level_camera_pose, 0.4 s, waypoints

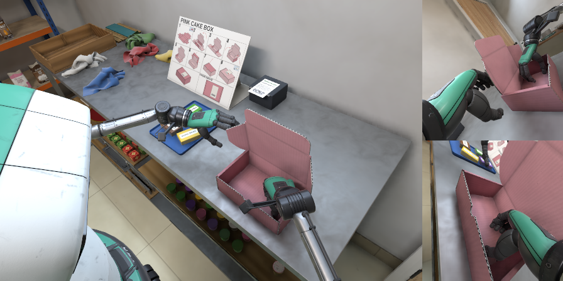R 106 690 413, -1 100 8, -5 -8 100, 47, tips 14 16 124, 21 78 125, 4 78 126, -12 78 121, -28 80 109. L -9 597 594, 64 75 -17, -72 67 19, 61, tips 15 -8 124, 20 -84 125, 4 -86 125, -12 -86 121, -28 -88 110. Base. Camera 1510, -7 71 70, 99 10 0
R526673353499600508495492600047t500500500i500500500m500500500r500500500l500500500 L498649398564575483428567519061t500500500i500500500m500500500r500500500l500500500 B500500500

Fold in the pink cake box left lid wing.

R527676353499600509496491599048t502499502m500499499l500501500 L503649390564575483428567519063t500500501i501497501r500501500
